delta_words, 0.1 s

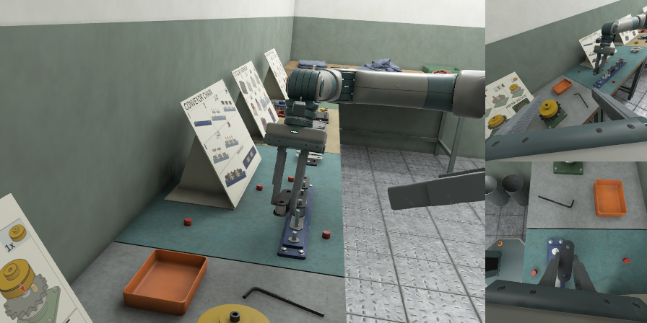R 113 393 890, -13 93 -35, -94 0 34, 30. L 224 183 470, -67 44 60, 71 12 69, 128. Base. Camera 488, 2 32 95, 100 -6 0

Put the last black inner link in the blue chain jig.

R right 27 ccw 7 close 8 L right 0 tipaway 0 B500500500
